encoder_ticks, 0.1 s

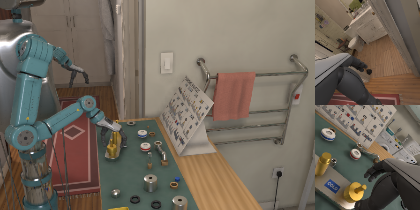R joints -25 14 -4 134 -16 -80 47, 287 -304 88, 0 0 -100, 81 -58 0, 59, tips 12 10 124, 25 84 126, 7 84 126. L joints 49 79 -80 131 23 -62 83, 371 336 162, 0 0 -100, -98 -20 0, 96, tips 15 12 123, 21 -106 124, 4 -106 125. Torso joints 481. Base. Camera -210 -1383 780, 52 76 -39, 83 -55 2
1760,2206,2005,3570,1864,1140,2586,59,12,10,124,25,84,126,7,84,126,2603,2943,1143,3535,2312,1342,2992,96,15,12,123,21,-106,124,4,-106,125,481,0,0,2048

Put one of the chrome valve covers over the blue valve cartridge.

1731,2308,2123,3553,2052,1217,2506,69,14,5,125,24,88,125,7,89,126,2603,2941,1143,3535,2311,1341,2992,96,15,12,123,21,-106,124,4,-106,125,481,0,0,2048
